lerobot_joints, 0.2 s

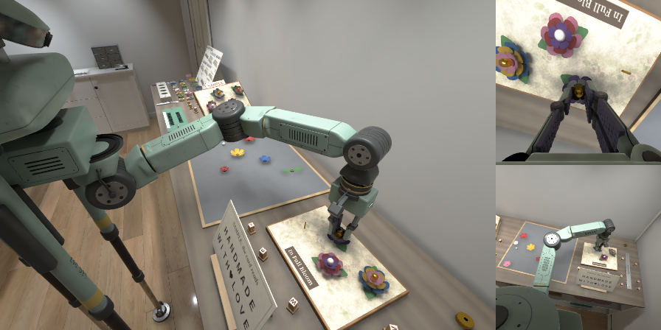R joints -8 105 89 75 76 95 93, 747 -301 921, 0 0 -100, -34 94 0, 22. Torso joints 618. Base. Camera 397 -567 1406, 29 76 -58, 92 -38 -4
{"j1.pos": -8.3, "j2.pos": 104.5, "j3.pos": 88.8, "j4.pos": 74.7, "j5.pos": 76.5, "j6.pos": 95.1, "j7.pos": 93.2, "grip.pos": 19, "t1.pos": 618.2, "forward.pos": 0.0, "left.pos": 0.0, "turn_left.pos": 0.0}

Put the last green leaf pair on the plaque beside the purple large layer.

{"j1.pos": -8.2, "j2.pos": 104.9, "j3.pos": 88.5, "j4.pos": 74.4, "j5.pos": 76.2, "j6.pos": 95.5, "j7.pos": 93.3, "grip.pos": 19, "t1.pos": 618.2, "forward.pos": -0.1, "left.pos": 0.1, "turn_left.pos": 0.0}
